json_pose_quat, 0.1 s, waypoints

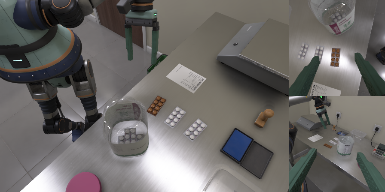R 258 -63 415, 17 95 -28, 98 -17 5, 80. L 275 482 251, 42 -7 -90, -45 -88 -15, 70. Camera 694 478 665, -56 0 -83, 7 100 -4
{"right": {"position": [0.258, -0.063, 0.415], "rotation": [0.373, -0.600, -0.528, -0.472], "gripper": 0.080}, "left": {"position": [0.275, 0.482, 0.251], "rotation": [0.021, -0.945, 0.242, -0.218], "gripper": 0.070}}

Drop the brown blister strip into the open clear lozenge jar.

{"left": {"position": [0.275, 0.499, 0.201], "rotation": [0.003, -0.947, 0.234, -0.221]}}
